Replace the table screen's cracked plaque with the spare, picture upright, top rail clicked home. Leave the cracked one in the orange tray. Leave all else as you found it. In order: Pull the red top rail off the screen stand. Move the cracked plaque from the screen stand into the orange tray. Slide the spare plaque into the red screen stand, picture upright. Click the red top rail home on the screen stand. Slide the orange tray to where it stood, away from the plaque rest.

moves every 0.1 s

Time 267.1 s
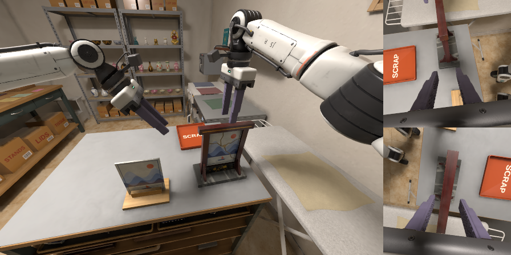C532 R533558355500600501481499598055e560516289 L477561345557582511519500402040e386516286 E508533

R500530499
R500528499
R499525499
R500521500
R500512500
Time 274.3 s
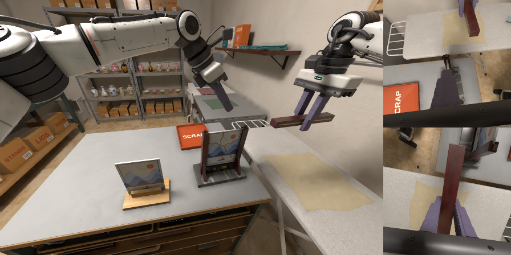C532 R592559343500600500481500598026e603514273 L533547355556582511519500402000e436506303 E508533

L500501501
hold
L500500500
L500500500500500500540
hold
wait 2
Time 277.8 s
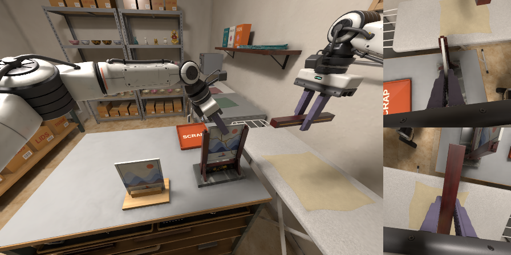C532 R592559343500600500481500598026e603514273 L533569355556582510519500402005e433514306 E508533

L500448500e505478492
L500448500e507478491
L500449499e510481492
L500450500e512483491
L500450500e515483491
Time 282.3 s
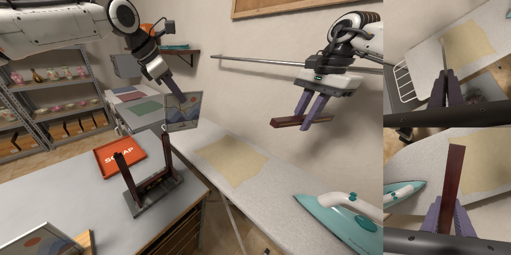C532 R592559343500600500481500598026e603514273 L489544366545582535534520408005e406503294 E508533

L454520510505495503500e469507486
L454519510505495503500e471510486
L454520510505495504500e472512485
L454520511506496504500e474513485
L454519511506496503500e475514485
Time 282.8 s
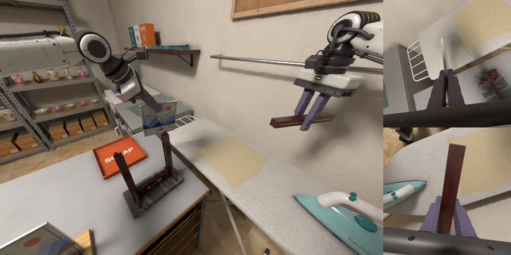C532 R592559343500600500481500598026e603514273 L464556372536580547540532414005e390509286 E508533

L453520510505495503500e476515485
L454520510505495503500e478515485
L455520510506495503500e479517484
L454520510506495503500e481516484
L454519510505495503500e483515484
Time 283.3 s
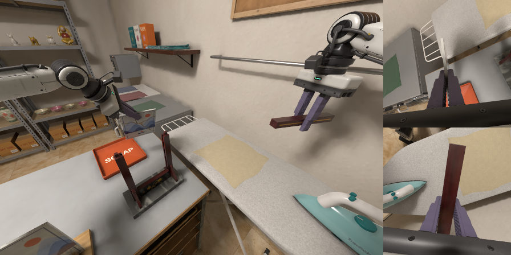C532 R592559343500600500481500598026e603515273 L438568379527576559546543422005e378519278 E508533

L454519510505495503500e485515485
L454520510506495503500e486516485
L454519510506495503500e488514486
L453519510506495503500e490514488
L454519510506495503500e490517487
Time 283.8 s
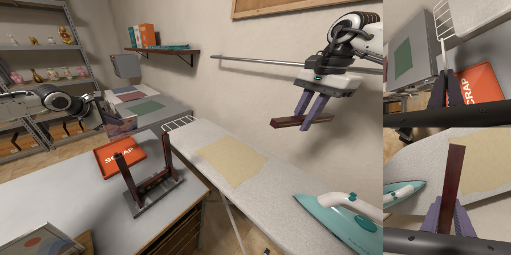C532 R592559343500600500481500598026e603514273 L413580385517571568551553432005e371527271 E508533

L454520509506495503500e491518488
L455520509506495503500e494514492
L459522508505496503500e496509494
L473523506503497502500
L486522503502498502500
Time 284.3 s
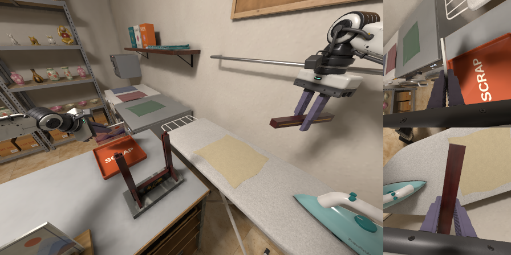C532 R592559343500600500481500598026e603514273 L393593389509566575553560440005e368534267 E508533

L496513501
hold
hold
L500497499501500500500
hold
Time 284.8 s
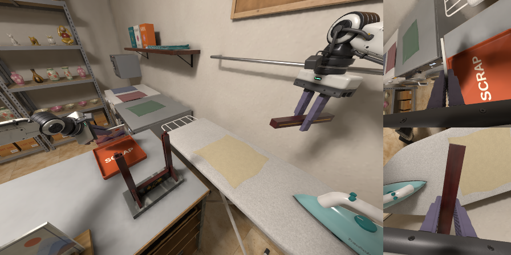C532 R592559343500600500481500598026e603515273 L392595389509565575553561441005e368535267 E508533

L500503500
L501511500
L500516500
L500516500501499501500
L500512500501500500540
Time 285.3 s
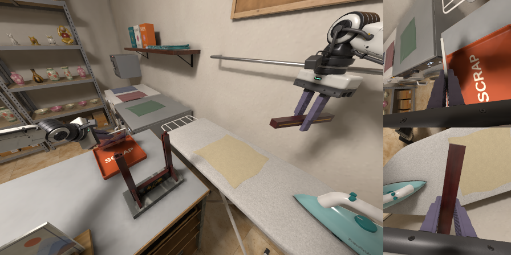C532 R592559343500600500481500598026e603515273 L392603390508565576553562441005e369536269 E508533

L500505500501500500540
L499500500500500500540
L500500499500500500540
L500500499500500500540
L500500499500500500540
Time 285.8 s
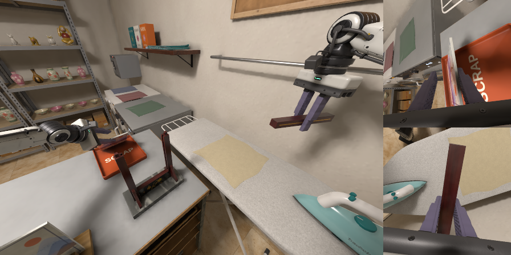C532 R592559343500600500481500598026e603515273 L392603390508565576552562441046e369536269 E508533

L500500500500500500534
L500500500
hold
hold
hold
hold
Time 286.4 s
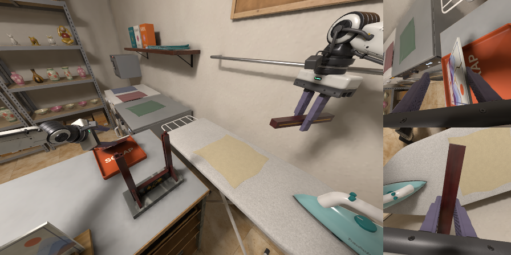C532 R592559343500600500481500598026e603515273 L392603390508565576552562441080e369536269 E508533

L502504498
L506512493e498507497
L508518490e497511496
Re500500500 L509519490e498512496
Re501499500 L509519491e499511497
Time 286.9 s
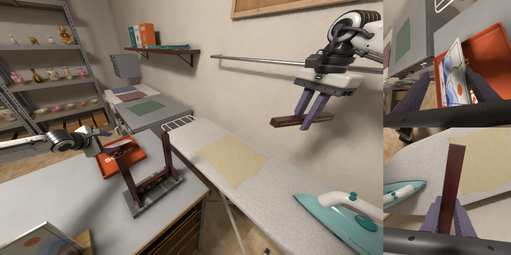C532 R592559343500600500481500598026e603515273 L396611386508565576552562441080e368540268 E508533

L507521492e500511498
L507522493e500516497
L507521494e500523495
L506518494e500523494
L506514492e500520494
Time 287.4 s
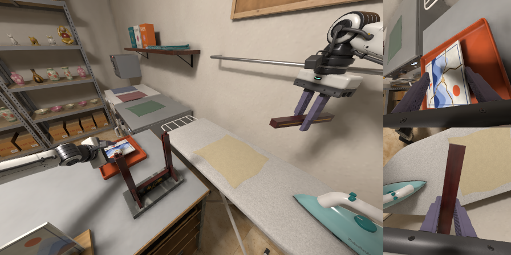C532 R592559343500600500481500598026e603515273 L400623382508565576552562441080e368550266 E508533

L508508491e499518491
L508502491e498514489
L508498491e498510490
L508497491e499508493
L506498493e499506493
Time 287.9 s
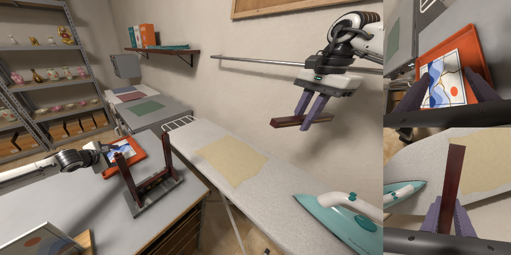C532 R592559343500600500481500598026e603515273 L404623377508565576552562441080e367557261 E508533

L503499497
hold
hold
B500500501
B499500504
B498500508
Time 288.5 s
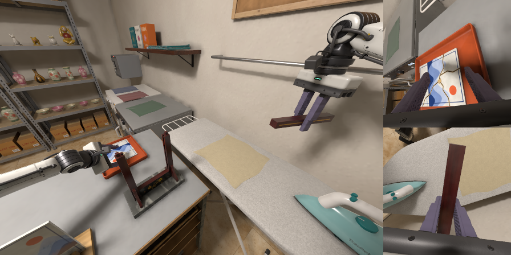C532 R592559343500600500481500598026e603515273 L404623376508565576552562441080e367558261 E508533

B496500512
B496500513
B497500512
B498500510
hold
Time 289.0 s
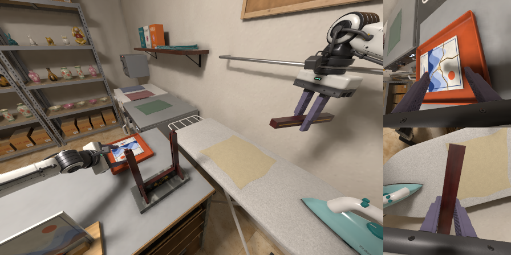C532 R592559343500600500481500598026e603515273 L404623376509565576552562441080e367558261 E508533

hold
B500500500
B499500501
B499500502
B499500503
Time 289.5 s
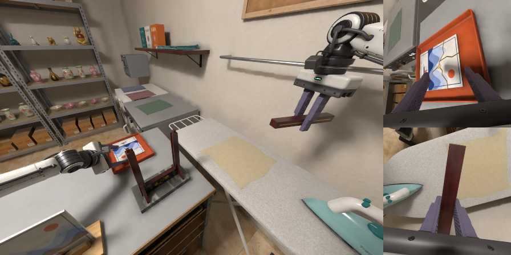C532 R592559343500600500481500598026e603515273 L404623377508565576552562441080e367558261 E508533

B499500503
B499500504
B499500504
B499500505
B499500505
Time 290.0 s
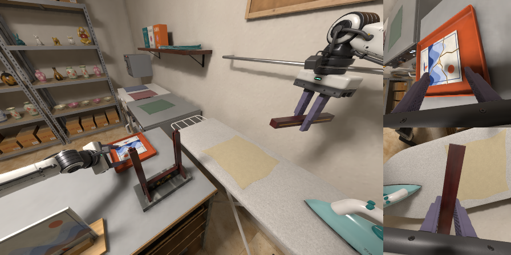C532 R592559343500600500481500598026e603515273 L404623376508565576552562441080e367558261 E508533

B498500505
B498500506
B498500507
B498500507
B498500507
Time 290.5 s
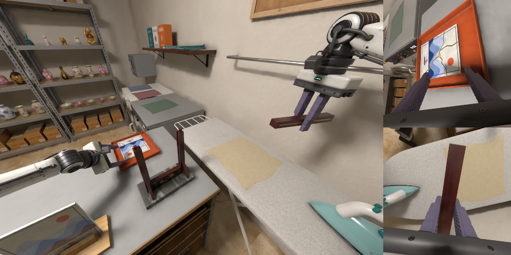C532 R592559343500600500481500598026e603515273 L404623376509565576552562441080e367558261 E508533

B498500507
B498500508
B498500508
B498500508
B498500509
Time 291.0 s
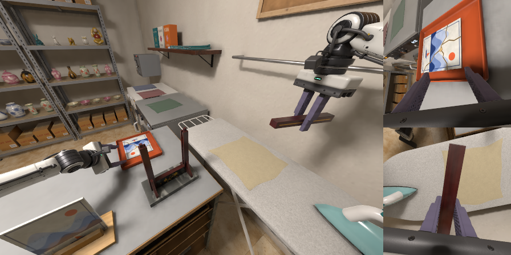C532 R592559343500600500481500598026e603515273 L404623377509565576553562441080e367558261 E508533

B498500509
B498500509
B497500509
L500501499 B497500509
B498500508
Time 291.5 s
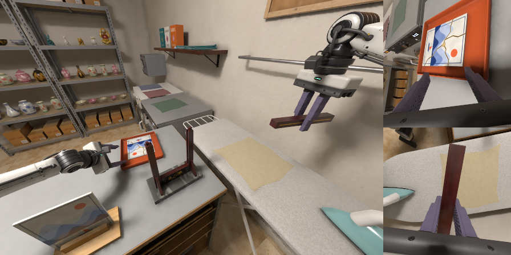C532 R592559343500600500481500598026e603515273 L404623377509565576553562441080e367558261 E508533

B498500508
B498500509
B497500509
B497500508
B498500508
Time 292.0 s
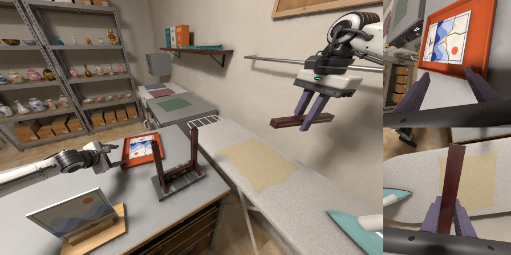C532 R592559343500600500481500598026e603515273 L405623377509565576553562441080e367558261 E508533

B498500508
B498500507
B498500507
B498500507
B498500507
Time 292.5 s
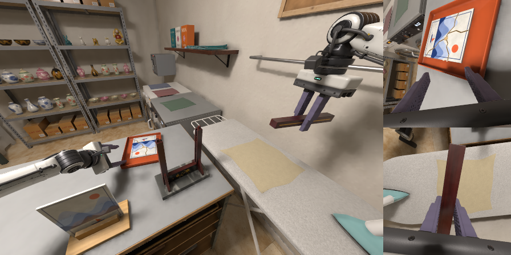C532 R592559343500600500481500598026e603515273 L405623377509565576553562441080e367558261 E508533

B499500506
B499500505
B499500505
B499500505
B499500504
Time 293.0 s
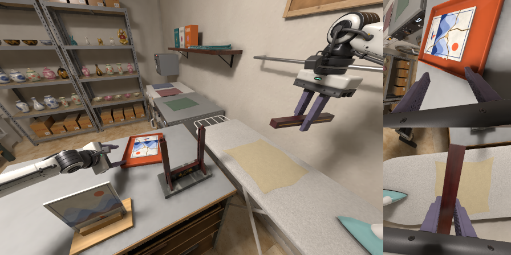C532 R592559343500600500481500598026e603515273 L404623376509565576553562441080e367558261 E508533

B499500503
B499500503
hold
B499500501
B499500501
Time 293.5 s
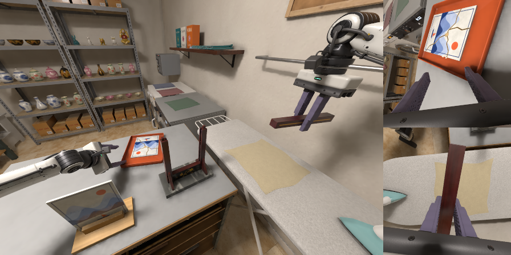C532 R592559343500600500481500598026e603515273 L404623376509565576553562441080e367558261 E508533

hold
B499500507
B495500522
R498499500 L498500499 B489499539
L495502497 B485499553
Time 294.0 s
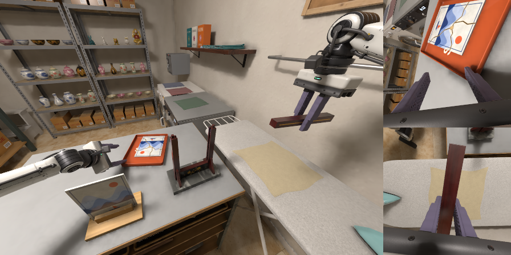C533 R591559343500600499481500598026e604515271 L405622377509564576553562442079e368558264 E508533

L495503496 B483499560
R499500501 B484499559
L499503499500499501500 B486500550
L501503500 B490500536
R501500500 L502504501 B495500518
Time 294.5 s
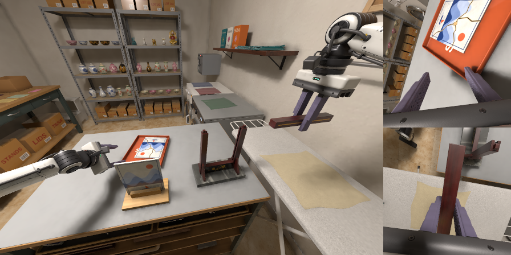C532 R591559344500600500481500598026e603515273 L404622376508564576553562442079e368557261 E508533

R502500500 L503503502
L503503502
R501500500 L502501501500501500500
hold
hold
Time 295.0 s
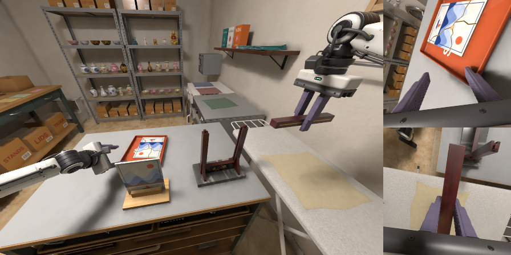C532 R592559343500600500481500598026e603515273 L404623376509565576552562441080e367558260 E508533

hold
L501485499500500500460
L502468497499501500500
L506458493497503499500
L510455487495505497500
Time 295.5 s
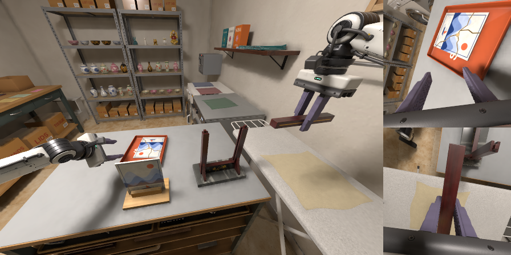C532 R592559343500600500481500598026e603515273 L406609374511567574552559438061e365553259 E508533

L515456481493506496500
L518458477491508496500
L520459474490509495500
L521461473490510495500
L524464470489511494500
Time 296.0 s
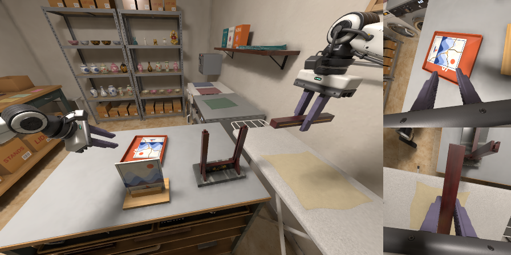C532 R592559343500600500481500598026e603515273 L416586360528576558544543422040e363544255 E508533

L527468466487512493500
L529474461486513493500
L531481458485514493500
L532488456483515492500
L532493456483515492500
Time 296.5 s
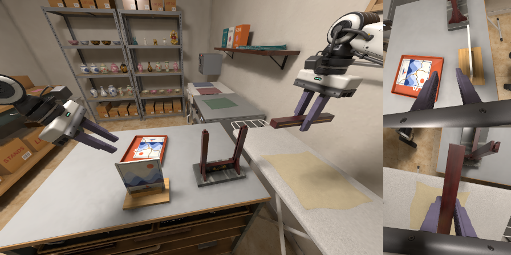C532 R592559343500600500481500598026e603515273 L433575337550583525525514404040e364544258 E508533

L527498463486512493500
L519501472490509495500
L510502485494505497500
L503501496
hold
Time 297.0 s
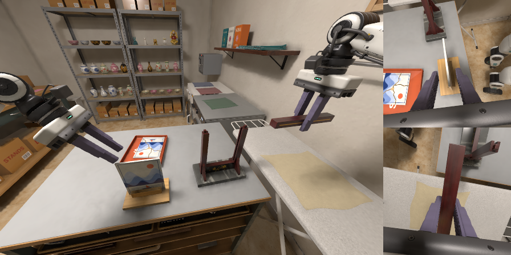C532 R592559343500600500481500598026e603515273 L440575327557582509515500401040e365546261 E508533

hold
hold
L506509501
L513519502
L516523503
L515522503500499500500
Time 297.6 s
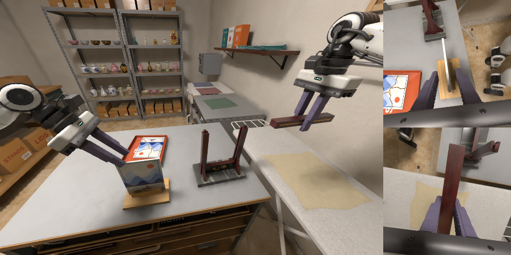C532 R592559343500600500481500598026e603515273 L444581328557582509515500401040e366548262 E508533

L514521502
L514520502e502504504
L512518503
L510514502
L506508500
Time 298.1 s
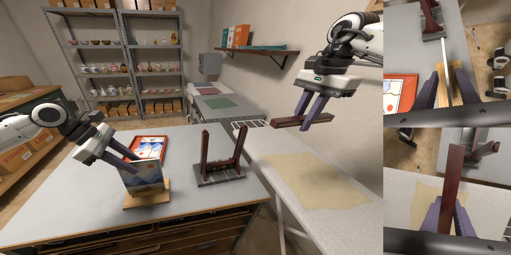C532 R592559343500600500481500598026e603515273 L451592329557582509516500401040e368551265 E508533

hold
L500500500
L500500500500500500460
hold
hold
hold
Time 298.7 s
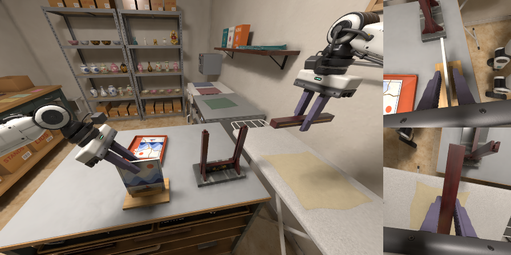C532 R592559343500600500481500598026e603515273 L452592329557582509516500401016e368551265 E508533

hold
hold
hold
hold
L500491500
L500481500
